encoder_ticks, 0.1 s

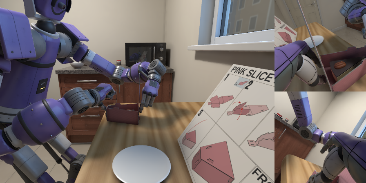R joints 33 34 -29 132 84 -44 -46, 340 43 84, 13 69 -71, 13 70 70, 45, tips 17 5 124, 15 88 125, 6 43 75, -10 40 66. L joints 79 27 -42 84 93 -85 -36, 490 37 55, -32 -19 -93, -16 98 -14, 12, tips 14 -28 124, 15 -66 126, 6 -44 74, -9 -31 73. Torso joints 368. Base. Camera 594 -600 310, -18 95 -26, 98 18 -1
2422,2435,1721,3545,3003,1544,1520,45,17,5,124,15,88,125,6,43,75,-10,40,66,2943,2356,1573,3003,3107,1082,1637,12,14,-28,124,15,-66,126,6,-44,74,-9,-31,73,368,0,0,2048

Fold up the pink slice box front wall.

2451,2421,1717,3519,3009,1535,1519,45,15,6,124,15,88,125,6,43,75,-10,40,66,2950,2351,1573,2986,3107,1079,1629,12,15,-28,125,15,-66,125,6,-44,74,-9,-32,73,368,0,0,2048
